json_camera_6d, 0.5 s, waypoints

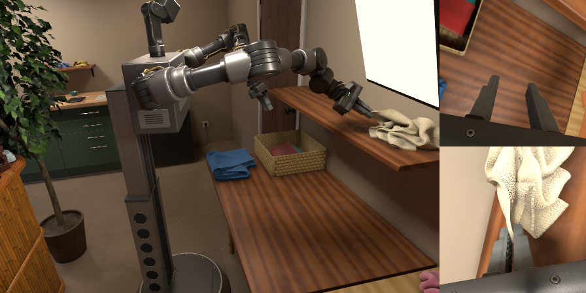R 528 -116 1007, 83 56 2, -54 80 -25, 5. L 234 -186 1379, 52 83 18, 25 5 -97, 36. Base. Camera 822, -6 -92 -40
{"right": {"position": [0.528, -0.116, 1.007], "rotation": [0.152, -0.195, -0.969, -0.542, 0.803, -0.247], "gripper": 0.005}, "left": {"position": [0.234, -0.186, 1.379], "rotation": [0.815, -0.551, 0.179, 0.247, 0.051, -0.968], "gripper": 0.036}, "base": [0.000, 0.000, 0.000]}

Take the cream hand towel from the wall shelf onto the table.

{"right": {"position": [0.479, -0.177, 1.005], "rotation": [0.275, -0.228, -0.934, -0.553, 0.757, -0.348], "gripper": 0.007}, "left": {"position": [0.236, -0.164, 1.380], "rotation": [0.794, -0.522, 0.311, 0.320, -0.076, -0.944], "gripper": 0.036}, "base": [0.000, 0.000, 0.000]}
